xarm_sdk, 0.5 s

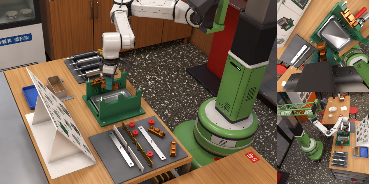R 799 31 1010, 1 0 -100, -59 -81 0, 25. Base. Camera 1322 1177 1953, -40 -68 -61, -88 46 6
arm.set_servo_cartesian([798.9, 31.3, 1010.0, -179.9, -0.3, -36.3])
arm.set_gripper_position(227)
base.move(0.0, 0.0, 0.0)

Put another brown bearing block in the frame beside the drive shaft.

arm.set_servo_cartesian([722.0, -87.4, 996.5, -180.0, 0.0, -6.2])
arm.set_gripper_position(1)
